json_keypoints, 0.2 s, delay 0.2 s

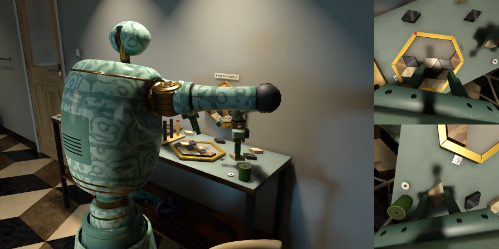R 441 -320 823, 0 -1 -100, 83 56 -1, 37. L 440 -93 886, 25 -19 -95, -60 -80 0, 56. Base. Camera -583 -883 1305, 74 61 -29, 64 -77 0
{"right": {"points": [440.8, -319.4, 943.2, 416.7, -336.2, 823.4, 464.3, -304.3, 823.0]}, "left": {"points": [409.7, -70.5, 999.6, 417.1, -123.9, 885.8, 462.6, -62.8, 885.6]}, "base": [0.0, 0.0, 0.000]}

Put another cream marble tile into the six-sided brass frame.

{"right": {"points": [452.4, -242.1, 946.7, 431.8, -255.5, 826.7, 473.5, -229.3, 826.7]}, "left": {"points": [420.2, 12.4, 1018.9, 436.4, -34.5, 903.2, 463.4, 36.8, 903.2]}}
